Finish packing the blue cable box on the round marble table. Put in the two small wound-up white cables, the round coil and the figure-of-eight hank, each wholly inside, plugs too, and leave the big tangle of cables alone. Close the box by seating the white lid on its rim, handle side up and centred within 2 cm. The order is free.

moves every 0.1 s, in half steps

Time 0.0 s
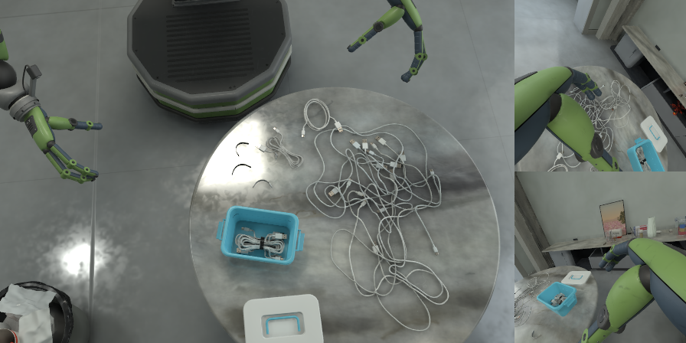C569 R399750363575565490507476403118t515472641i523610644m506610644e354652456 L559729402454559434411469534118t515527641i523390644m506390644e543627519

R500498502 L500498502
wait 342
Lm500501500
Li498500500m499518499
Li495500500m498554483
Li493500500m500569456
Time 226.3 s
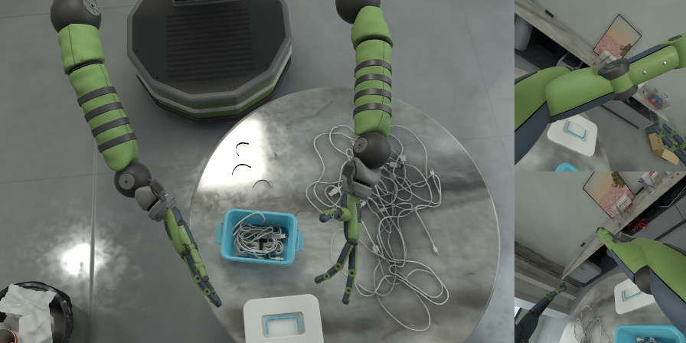C569 R477757310597523491488514402028t563622585i527662612m504670624e395713426 L516759306417539461454492589107t644480546i523390644m505326618e551732447

R498566502e504574498 L498566504e492568498
R498560502e506566498 L498558502e492560496
R498556504e504562500 L498556502e492558496
R498554504e504562500 L498554502e494558496
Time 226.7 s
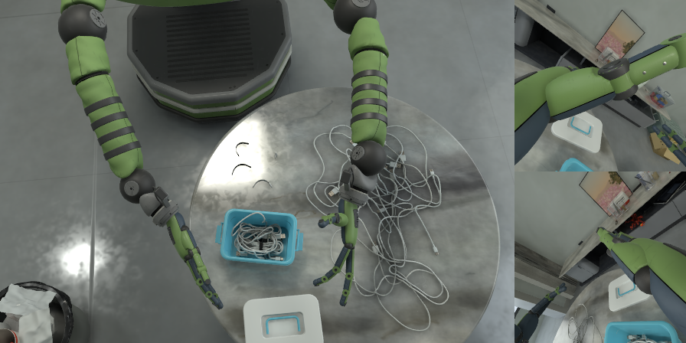C569 R477767310597523491488514402028t563622585i527662612m504670624e395723426 L516769306417539461454491589107t644480546i523390644m505326618e551742447

R500558504e504568500 L498558502e494564496
R498558502e504568500 L498558502e494564498
R498560502e504570500 L498558502e494566498
R498560504e504568500 L498558502e494564498
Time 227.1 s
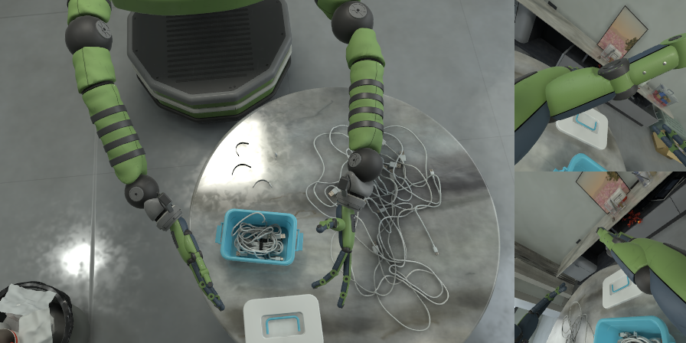C569 R477776309597523491488514402028t563622585i527662612m504670624e395733426 L516779306417539461454491589107t644480546i523390644m505326618e551752447

R500560504e504568500 L498558502e494564498
R500560504e504568500 L500560502e496564498
R498558502e504568500 L500558504e496564498
R498554502e504564500 L500556504e496562498
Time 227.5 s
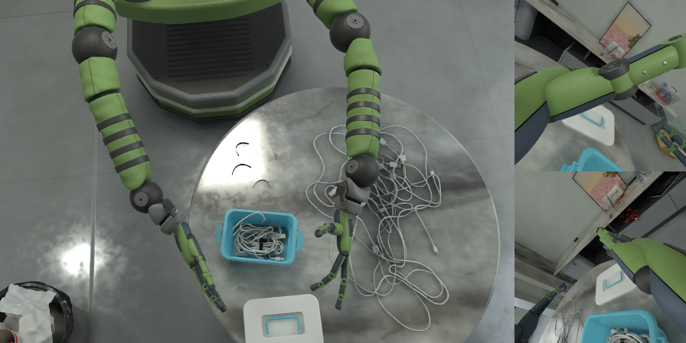C569 R477786310597523491488514402028t563622585i527662612m504670624e395743426 L516789306417539461454491589107t644480546i523390644m505326618e551762447

R498554502e504564500 L498554502e494560498
R498554504e504564500 L498554502e494560498
R500558504e504566500 L498556502e494562498
R500560504e504568500 L498560502e494566498
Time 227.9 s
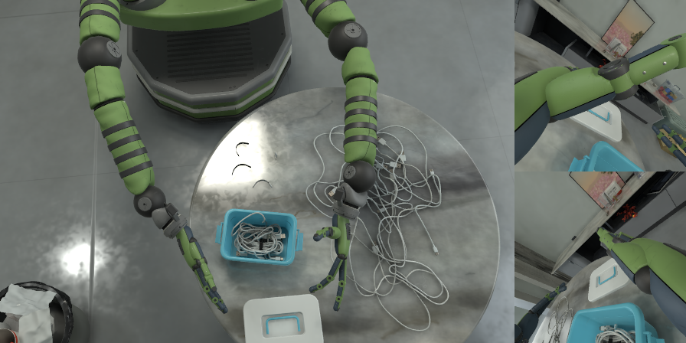C569 R477795310597523491488514402028t563622585i527662612m504670624e395752426 L516798306417539461454491589107t644480546i523390644m505326618e551771447

R498558502e504568500 L498558502e496564498
R498560502e504570500 L498560502e494566498
R498560502e502570500 L500560502e496564498
R498556502e502566500 L500556502e496564498
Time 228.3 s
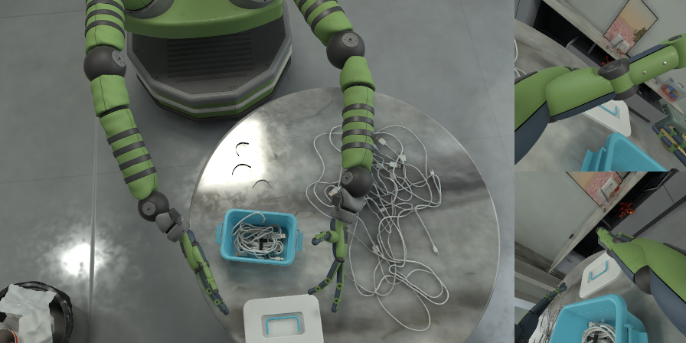C569 R477805310597523491488514402028t563622585i527662612m504670624e395762426 L516808306417539461454491589107t644480546i523390644m505326618e551781447

R498550502e502560500 L500550502e496558498
R498538502e502550500 L498538502e496548498
R500526504 L498526502e496534496
Le496520498
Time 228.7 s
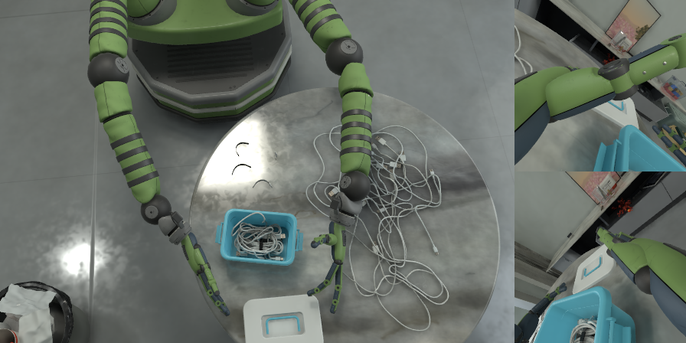C569 R477812310597523491488514402028t563622585i527662612m504670624e395769426 L516814306417539461454491589107t644480546i523390644m505326618e551789447

hold
hold
hold
hold
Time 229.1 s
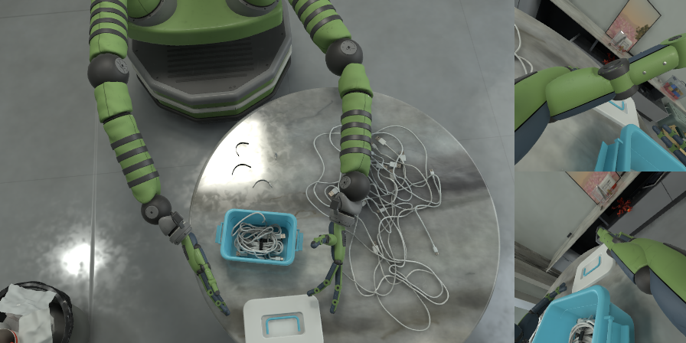C569 R477812310597523491488514402028t563622585i527662612m504670624e395770426 L516815306417539461454491589107t644480546i523390644m505326618e551789447

hold
hold
hold
hold
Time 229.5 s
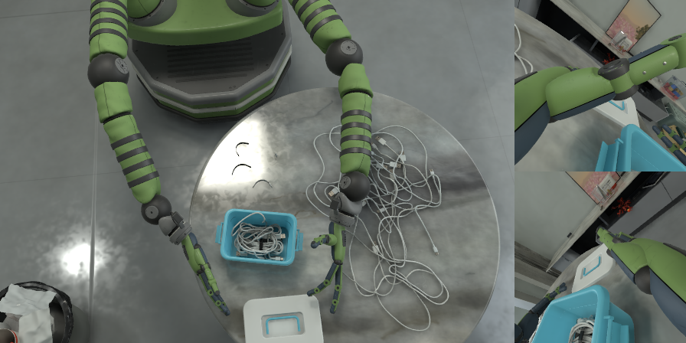C569 R477812310597523491488514402028t563622585i527662612m504670624e395770426 L516815306417539461454491589107t644480546i523390644m505326618e551789447

hold
hold
hold
hold
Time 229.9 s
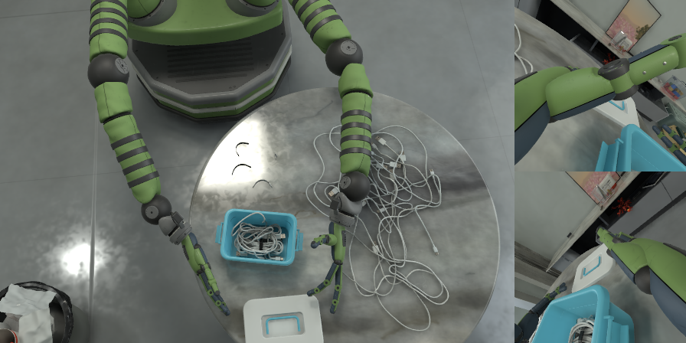C569 R477812310597523491488514402028t563622585i527662612m504670624e395770426 L516815306417539461454491589107t644480546i523390644m505326618e551789447

hold
hold
hold
hold
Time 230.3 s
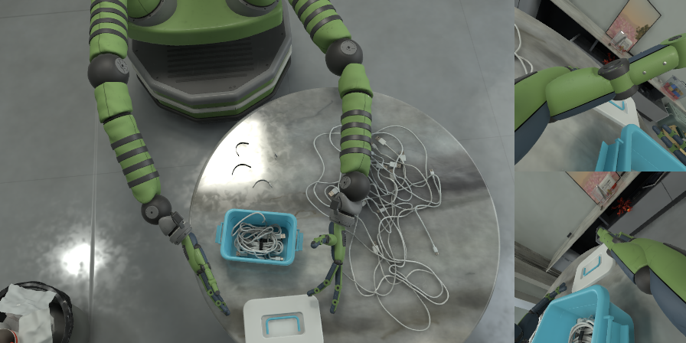C569 R477812310597523491488514402028t563622585i527662612m504670624e395770426 L516815306417539461454491589107t644480546i523390644m505326618e551790447

hold
hold
hold
hold
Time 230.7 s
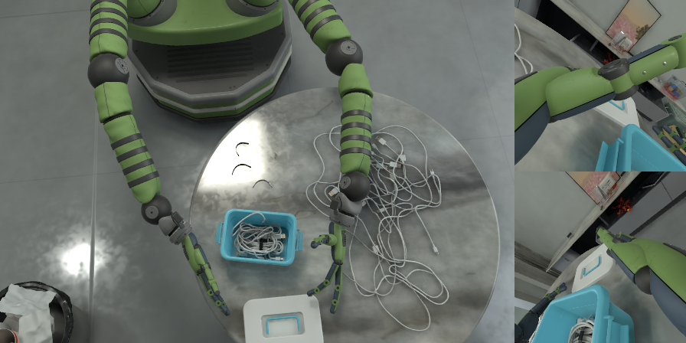C569 R477812310597523491488514402028t563622585i527662612m504670624e395770426 L516815306417539461454491589107t644480546i523390644m505326618e551790447

hold
hold
hold
hold
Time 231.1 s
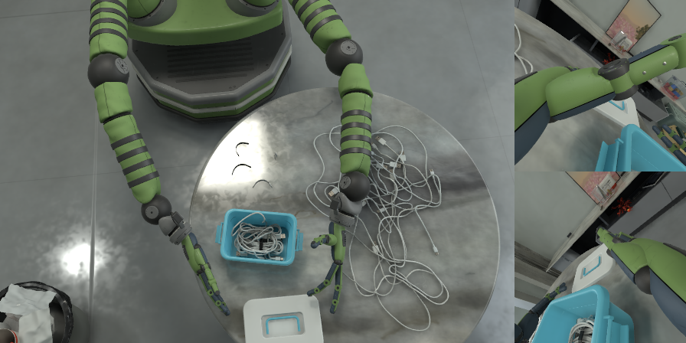C569 R477812310597523491488514402028t563622585i527662612m504670624e395770426 L516815306417539461454491589107t644480546i523390644m505326618e551790447

hold
hold
hold
hold
